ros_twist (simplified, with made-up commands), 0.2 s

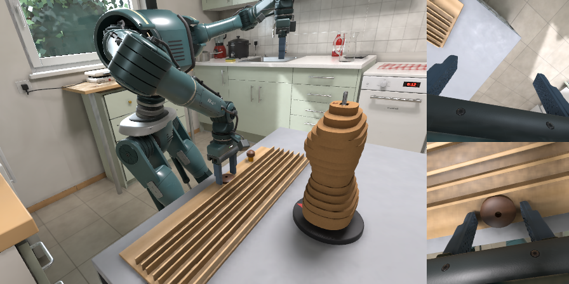R 319 -223 25, 0 0 -100, -40 -92 0, 62. L 463 176 343, 0 0 -100, 0 100 0, 110. Base. Camera 489 -838 433, -29 86 -41, 96 28 -8

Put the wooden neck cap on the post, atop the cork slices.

right_twist: {linear: {x: 0.001, y: 0.002, z: -0.008}, angular: {x: 0.00, y: 0.00, z: 0.00}}
right_gripper: {position: 0.062}
left_twist: {linear: {x: 0.000, y: 0.000, z: 0.000}, angular: {x: 0.00, y: 0.00, z: 0.00}}
left_gripper: {position: 0.110}
cmd_vel: {linear: {x: 0.000, y: 0.000}, angular: {z: 0.00}}
